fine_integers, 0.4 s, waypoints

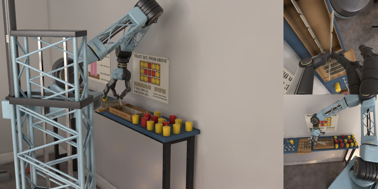R 636 -57 105, -3 10 -99, -40 91 10, 0, tips 0 -12 175, 30 95 176, 0 8 178, -30 95 176. Camera -1497 -778 609, 94 26 -22, 26 -97 0
63630,-5671,10544,6377,-30605,-1579,0,0,-1166,17503,3034,9500,17601,0,834,17769,-3034,9460,17595

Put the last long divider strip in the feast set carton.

58284,-11365,9390,12721,-28347,-2124,0,0,216,16790,3034,9460,17618,0,-1548,16584,-3034,9540,17583
